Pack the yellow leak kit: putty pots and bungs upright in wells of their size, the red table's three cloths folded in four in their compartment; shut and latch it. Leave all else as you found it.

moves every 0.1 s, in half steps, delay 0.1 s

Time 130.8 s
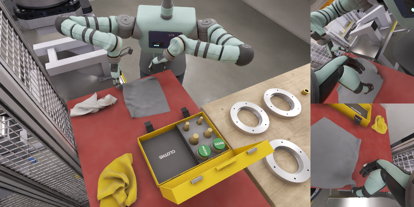C554 R458676424505593537488537408040t513513604i518566605m503566605e393626466 L508675440500600500600500506040t513487605i518434605m504434605e602628419

R497486491496500494500 L504496493500486500500t499500500i500501500m500501500
R495484484494500494500 L506494487500480500500t500496500i500503500m500501500
R492480479490500491500 L506492481500474500500t499500500i500501500m500501500
R491476476488500490500 L507492479500470500500i500501500
R491474476488500490500 L507492479499468502500
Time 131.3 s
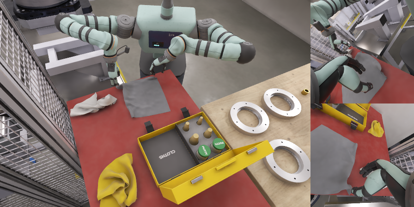C554 R456672418512595531491532406040t513513604i518566605m504566605e391625470 L509675435500600501597500526036t512485605i518437605m504436605e603625420

R491474476489500488500 L507492479497468501500i500499500
R491474476489500488500 L507492477498468499500
R491476476489500488500 L507492477500466500500
R493478477489500488500 L507492477500466500500
R493482477490500486500 L507492477500468500500
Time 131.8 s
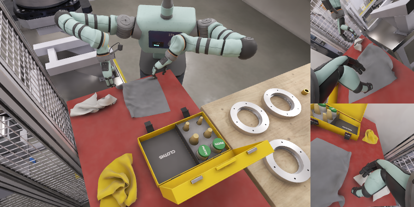C554 R453666410522595521494523403040t513513604i518566605m504566605e390625475 L511673429500600501584500555036t512485605i518436605m504436605e602620421

R495484477492498487500 L507492477498468499500
R496484480492498487500 L507492477498466499500
R497486482494498486500 L507492477500466500500
R497490482494498486500 L507494477500468500500
R497490482494498486500 L507496477498468499500
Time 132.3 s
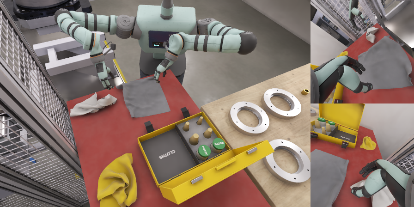C554 R452663404535592516499517402040t513513604i518566605m504566605e389625478 L512672422500600501562500578036t512485605i518436605m504436605e599614422

R499490483495498484500 L508496475498468499500
R499490483495498484500 L510496474500468500500
R499492485496498486500 L510498474500466500500
R499492485496496486500 L509498473498466499500
R499494485497496484500 L509500473498468499500
